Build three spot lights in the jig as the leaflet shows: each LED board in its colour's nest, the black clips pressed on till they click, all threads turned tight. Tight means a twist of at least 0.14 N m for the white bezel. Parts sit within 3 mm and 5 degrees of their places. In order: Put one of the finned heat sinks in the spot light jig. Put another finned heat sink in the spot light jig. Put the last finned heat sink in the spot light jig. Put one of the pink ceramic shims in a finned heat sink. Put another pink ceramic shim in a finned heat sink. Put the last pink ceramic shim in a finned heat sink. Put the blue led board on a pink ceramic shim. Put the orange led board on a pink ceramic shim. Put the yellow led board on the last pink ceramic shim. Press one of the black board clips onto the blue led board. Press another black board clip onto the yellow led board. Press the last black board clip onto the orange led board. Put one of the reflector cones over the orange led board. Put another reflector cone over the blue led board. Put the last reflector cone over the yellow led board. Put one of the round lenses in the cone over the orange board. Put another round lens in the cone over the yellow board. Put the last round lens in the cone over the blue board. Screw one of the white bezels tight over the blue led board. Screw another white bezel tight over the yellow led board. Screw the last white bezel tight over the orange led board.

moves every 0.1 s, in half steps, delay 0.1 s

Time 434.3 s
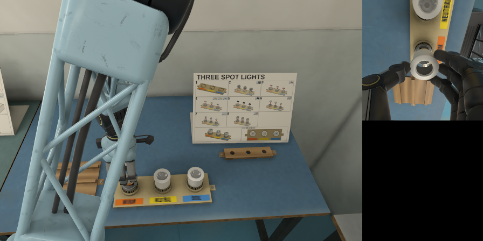C546 R456682372499600500508500400053t500464675i530530677m500541678r470529677e490515320

R499508504494500500500
R500508502
R500506500
R500506500
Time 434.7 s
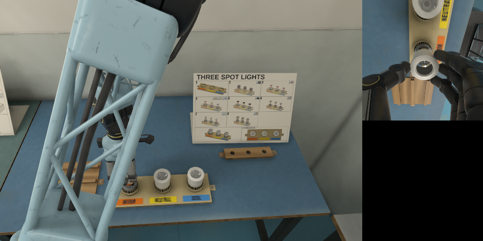C546 R456684372499600497508497400053t500464675i530530677m500541678r470529677e492517323

R500508502
R500510500
hold
hold
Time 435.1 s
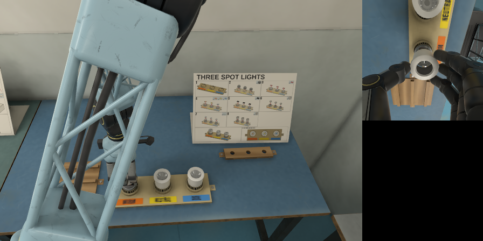C546 R456686372499600497509497400053t500464675i530530677m500541678r470529677e492518325

R500500500
hold
hold
R500510500
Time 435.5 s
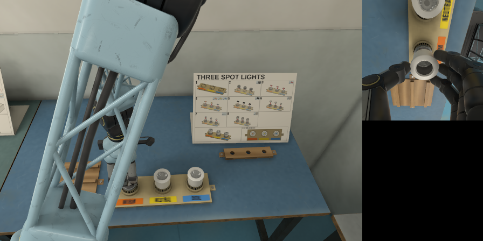C546 R456686372499600497508497400053t500464675i530530677m500541678r470529677e492518325

R498520500
R498528500
R500530500t500508498
R500526500
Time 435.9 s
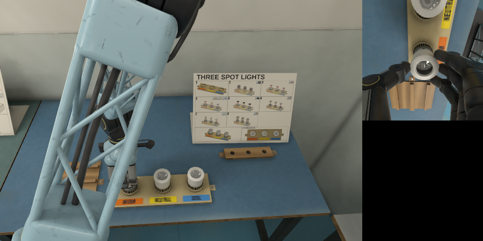C546 R456690372499600497508497400053t500464675i530530677m500541678r470529677e492520328

R500520500
R500512500500500498500
R500506500500504498500
R502502500500528500500
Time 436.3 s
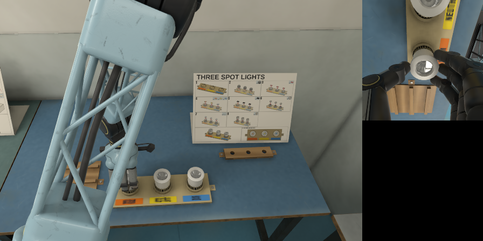C546 R456694372499600497508497400053t500464675i530529677m500541678r470529677e491522333

R502502500500556500500
R502502499500586500500
R502502499500606500500
R505500497500614500500
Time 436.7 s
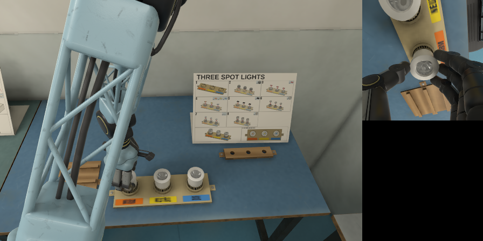C546 R456694372498600497463497407053t500464675i530529677m500541678r470528677e486521333

R503500497500616500500
R503502497500616500500
R501502496500616500500
R501502496500616500500
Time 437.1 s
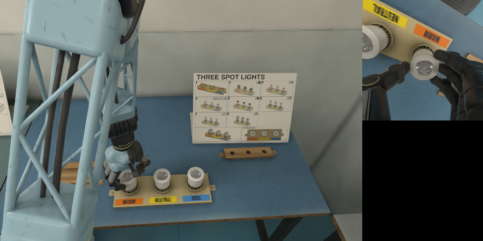C546 R457694372497600500406497465053t500464675i530529677m500541678r470528677e476517333

R500500494500616500500
R500500494500614500500
R497502495500614500500
R497502495500614500500
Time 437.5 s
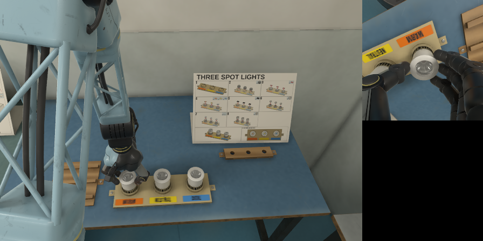C546 R457694371497600502411496546053t500464675i530529677m500541678r470528677e466515333

R495500495500616500500
R495500495500616500500
R495502497500614500500
R494502499500614500500t500509499m500485497r500499500e435504504
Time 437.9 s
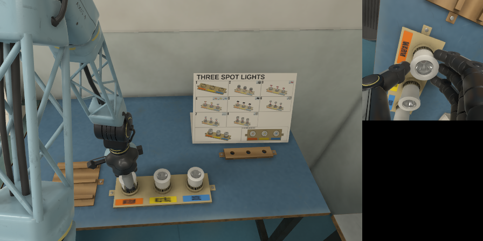C546 R457694370500600504474496597053t500464675i530529677m500541678r470528677e454514333

R494502499500616500500
R494502500500616500500
R494502500500614500500m500487498
R494502500500614502500t500508498m500488498
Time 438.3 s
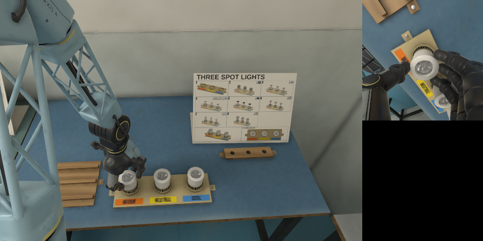C546 R456694370503600503554496584053t500464676i530529677m500541678r470528677e442515334

R493502502498614501500t500507499i500501500r500501500
R495502503498614500500t500506499m500488498
R495502503498614500500t500505499
R497502503500614500500m500488498r500501500
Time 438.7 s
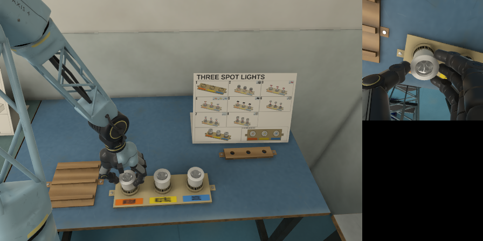C546 R455694371503600500599497517053t500464676i530530677m500541678r470529677e428518335

R499502504500612500500
R499504504500608500500m500486497e432530510
R500502502500604502500t500506499
R501502502500604502500t500507498r500499500
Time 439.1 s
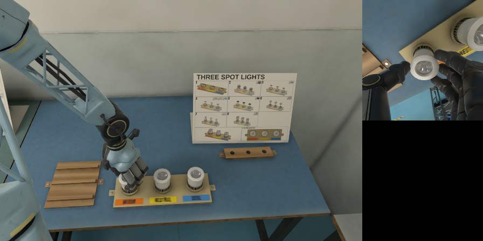C546 R455695372502600498581497441053t500464676i530530677m500541678r470530677e415522336

R501502502498604501500t500508498i500499500
R501502502498604500500
R502502500498602500500t500509498m500486498r500499500
R504502499500596500500
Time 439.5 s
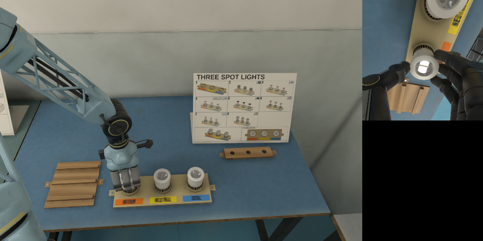C546 R456694372500600497519497402053t500464676i530530677m500540678r470529677e404528338

R504502499500578500500e467524508
R502502499500556500500
R500502500500528500500t500508499
hold
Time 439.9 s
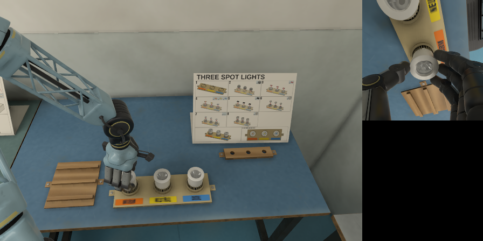C546 R456694372498600498468497405053t500464676i530529677m500540678r470528677e397533340

hold
R498502500498500500500t500507498i500501500m500488498r500501500
Rm500489498
Rm500488498
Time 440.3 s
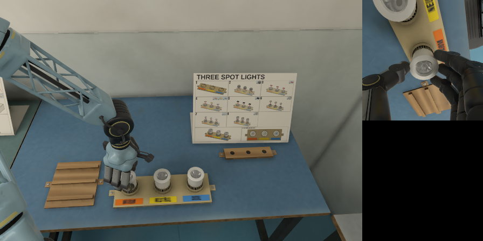C546 R456695372498600497467497406053t500464676i530530677m500540678r470529677e397533340

Rt500504499m500492499
R500502498500498502500t500501500m500498500
R500502500500496502500t500500501m500501500
R500502500500496500500t500499500
R498502500500494500500i500501500m500501500r500501500
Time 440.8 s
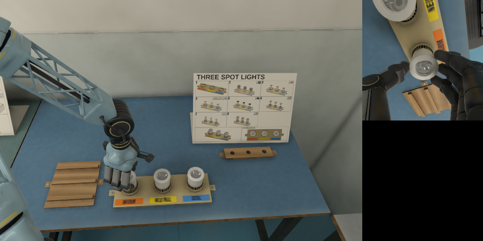C546 R456695372498600497468497405055t500462676i530530677m500541678r470529677e397533340

R498500500500488500500t500499500i500502500m500501500r500502500
R500500500500476500500t500496500i500504500m500504500r500504500
R500500500500452500500t500492500i500510501m500507500r500511501
R498500500500428500500t500489500i500513501m500509500r500515501
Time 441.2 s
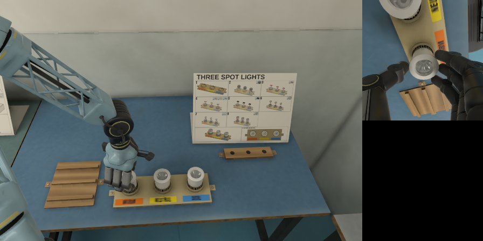C546 R456695372498600497477497403058t500461676i530532677m500543678r470531677e398532340

R496498499502410500500i500512501r500513501
R496498499502402500500t500495500m500503500r500508500e537474491
R497498497500400500500i500504500
R497500497500398500500m500498500
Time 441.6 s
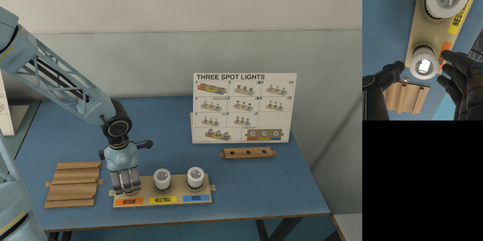C546 R455695372500600497536497407076t500451676i530545678m500551678r470545678e405528338

R497500497500396500500
R499500496500396500500m500497500
R499500496500396500500m500497500
R500498494502394500500
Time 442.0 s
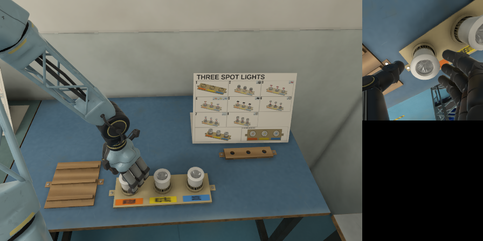C546 R455695371502600498590497456075t500451676i530547678m500549678r470547678e415523337

R501498494502392500500
R503498495500390500500
R503500497500388500500
R503500497500384502500
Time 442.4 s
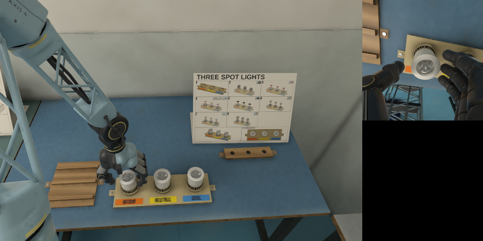C546 R455695370503600500595497532073t500451676i530547678m500547678r470547678e428518335

R505500497500382502500
R507500498500382500500
R507500498500382500500
R506498500500382500500
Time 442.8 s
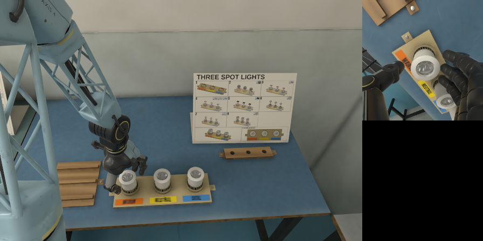C546 R456695370502600502539497592073t500451676i530547678m500547678r470547678e442516335

R506498501500380502500
R505500503500380502500
R505500503500382500500
R503500503500382500500
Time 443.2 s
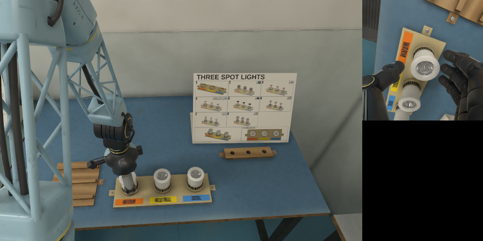C546 R457695370499600503455497589073t500451676i530547678m500547678r470547678e455515334

R501500504500382500500
R503500505500382502500
R503500505500382502500e554508499
R501500504502380500500
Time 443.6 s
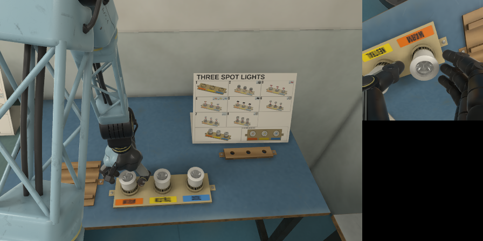C546 R457695371497600501403497524073t500451676i530547678m500547678r470547678e466516333

R497500505502380500500
R497500505500382500500
R499500506500382500500
R495502503500382500500
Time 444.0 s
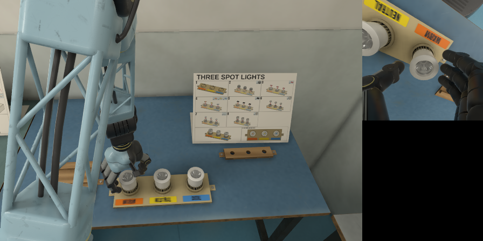C546 R457695372497600499419497441073t500451676i530547678m500547678r470547678e476518333

R496500501500384500500
R496500501500404500500
R498500501500430500500
R498500501500462500500
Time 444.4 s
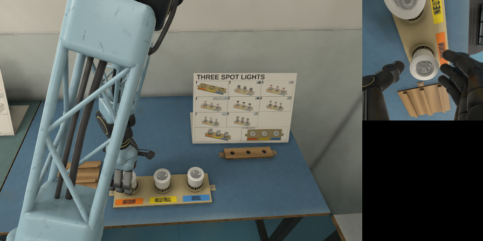C546 R456695372499600497486497401073t500451676i530547678m500547678r470547678e486521333

R498500500
hold
hold
Rt500501500i500499500m500499500r500499500
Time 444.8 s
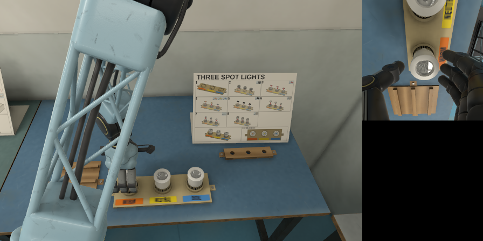C546 R456695372499600497503497400073t500451676i530547678m500547678r470547678e488522334

R500500500500502500500t500505500i500495500m500495500r500495500
R500500500500504500500t500508500i500492500m500492500r500492500
R500500500500506500500t500511500i500489500m500489500r500489500
R500500500500510500500t500501500i500499500m500499500r500499500
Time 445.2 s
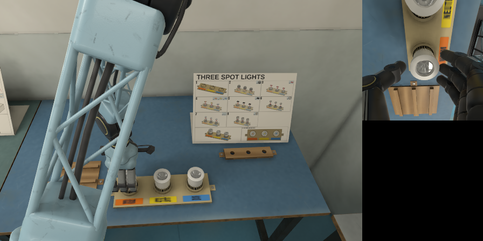C546 R456695372499600497501497400063t500455676i530542678m500542679r470542678e488522334

R500500500500520500500t500502499i500501500m500500499r500501500
R502500500500544500500t500504499i500501500m500499499r500501500
R504500499500570500500t500509498i500497499m500495499r500497499
R504500499500596502500
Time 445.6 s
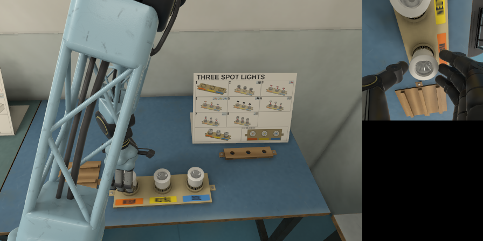C546 R456695372499600497478497402058t500460675i530540678m500541678r470540678e486521334

R504500499500612500500t500510498i500493499m500491499r500493499
R505500497500620500500i500494500m500490499r500494500
R503498497500620500500t500509499i500494500r500494500
R503498495500620500500i500496500m500489499r500496500
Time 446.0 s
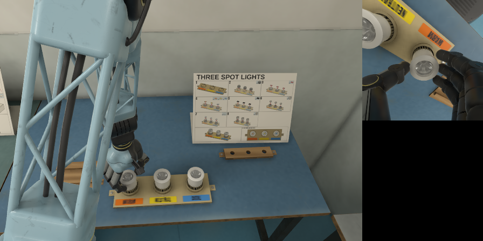C546 R457695372496600499415496448053t500464675i530533677m500541678r470533677e478518334

R501500494500620500500t500509499i500497500m500487499r500497500
R500500494500620500500t500510498i500497500m500486498r500497500
R500500494500620500500
R500500494498622500500i500498500m500485498r500498500
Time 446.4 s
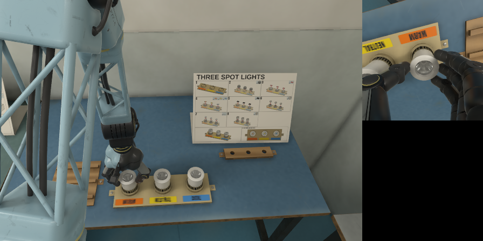C546 R457695371497600502405496532053t500464675i530530677m500541679r470529677e467516333

R497500495498622500500
R495500495500620500500t500509498m500487498
R495500495500620500500t500508498i500499500r500501500
R495500497500620500500i500500499m500488498
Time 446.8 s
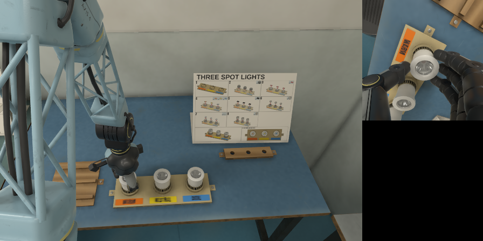C546 R457695370499600504464496593053t500464675i530529677m500541679r470529677e456515334

R494500499498620500500t500507499i500501500e431504503
R494500499498620500500
R494500500500620500500m500486498
R494500500500620500500i500499500
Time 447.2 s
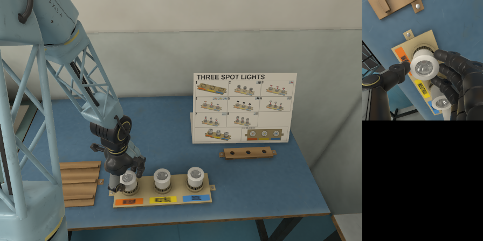C546 R456695370502600503548497588053t500464676i530530677m500541679r470530677e444515334

R493500502498618500500m500488498e420514507
R493502502498614501500
R495502503498612500500t500506498i500501500e424520508
R499502504498608500500t500506499m500488498
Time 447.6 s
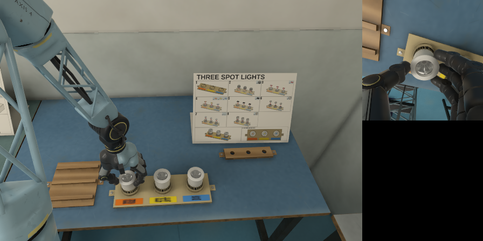C546 R455695371503600500598497522053t500465676i530530677m500542679r470530677e429518336

R497500505500606500500r500501500e430524507
R499502504500604500500m500487498
R500502502500604502500i500499500
R500502502498600501500
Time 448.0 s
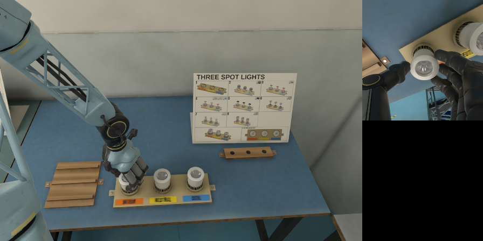C546 R455695371502600498585497448053t500464676i530531677m500541679r470530677e415522337

R501500502498588500500
R501500502500572500500
R501502502500560500500
R502502500500552500500e474518506
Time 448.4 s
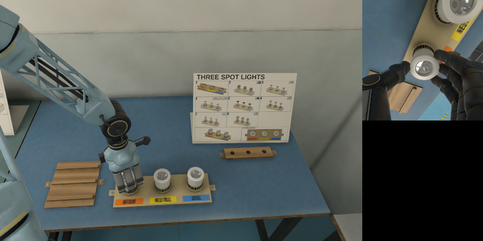C546 R455695372500600497541497409053t500464676i530530677m500541679r470530677e406527338

R500502500500544500500
R500502500500536500500m500489498
R502500500500520500500
hold
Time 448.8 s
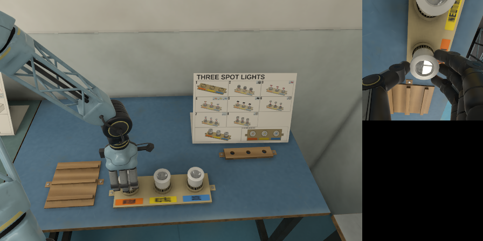C546 R456695372499600497513497401053t500464676i530530677m500541679r470530677e402530339

hold
Rt500504499m500493499
R500500500500502500500t500501500m500498500
Rt500499500i500501500m500501500
Rr500501500
